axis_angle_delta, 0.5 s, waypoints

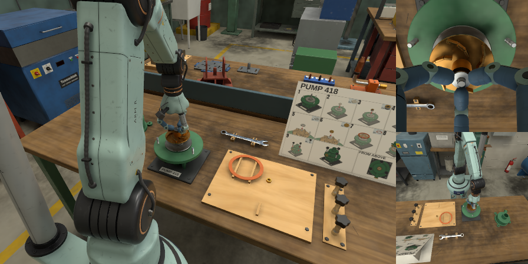R 373 106 147, 0 0 -100, 49 87 0, 18, tips 0 -19 132, 15 8 132, -14 7 132. Base. Camera -199 -261 653, 71 35 -61, 43 -90 -2

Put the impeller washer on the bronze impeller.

position: 0.0 0.0 -0.5; rotation: -0.98 -0.18 -0.03 0.2; gripper: 0.3; thumb: 0.0 0.3 -0.1; index: -0.3 -0.3 -0.2; middle: 0.3 -0.2 -0.2
base: -0.1 0.0 0.0
